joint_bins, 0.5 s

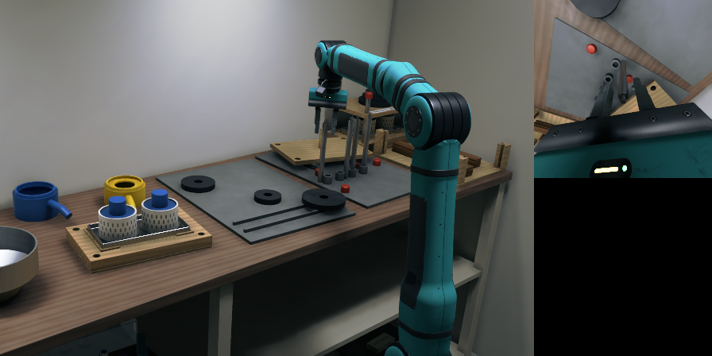R joints 4 4 88 0 89 28, 693 -42 178, 0 0 -100, 52 85 0, 36. Base. Camera -971 903 749, 85 -39 -36, -40 -92 6

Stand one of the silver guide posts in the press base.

127 128 120 128 136 129 1 128 128 128
